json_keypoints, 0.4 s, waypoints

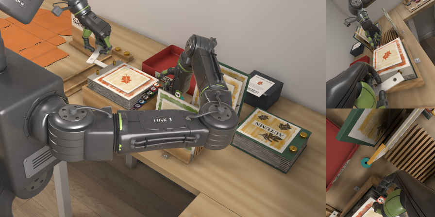R 520 -116 893, 1 89 -46, 0 -46 -89, 24, tips 15 27 124, 23 67 125, 6 67 125, -10 40 66, -22 39 59. L 472 122 926, 0 0 -100, -29 96 0, 9, tips 18 -30 107, 18 -62 109, 6 -45 63, -10 -43 56, -22 -41 51. Base. Camera -381 -715 1632, 66 43 -62, 59 -80 7
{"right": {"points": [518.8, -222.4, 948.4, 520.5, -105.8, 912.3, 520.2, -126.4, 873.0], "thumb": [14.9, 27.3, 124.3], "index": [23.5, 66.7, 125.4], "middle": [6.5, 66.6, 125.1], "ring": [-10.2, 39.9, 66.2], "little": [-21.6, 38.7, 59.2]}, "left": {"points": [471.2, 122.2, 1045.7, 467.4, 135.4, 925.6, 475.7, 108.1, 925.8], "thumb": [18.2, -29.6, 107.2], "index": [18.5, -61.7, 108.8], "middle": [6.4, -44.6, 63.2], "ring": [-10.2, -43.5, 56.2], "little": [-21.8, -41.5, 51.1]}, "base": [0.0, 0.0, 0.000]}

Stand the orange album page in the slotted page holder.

{"right": {"points": [518.4, -206.0, 954.2, 520.1, -89.4, 918.2, 519.8, -110.2, 878.5], "thumb": [14.8, 27.4, 124.3], "index": [23.4, 66.7, 125.4], "middle": [6.5, 66.6, 124.9], "ring": [-10.2, 39.8, 66.2], "little": [-20.9, 38.9, 58.4]}, "left": {"points": [481.4, 181.0, 1027.2, 474.9, 187.5, 907.1, 489.0, 173.4, 907.2], "thumb": [18.2, -35.6, 103.8], "index": [19.7, -53.1, 104.5], "ring": [-10.3, -43.7, 56.1], "little": [-21.3, -41.5, 51.0]}}
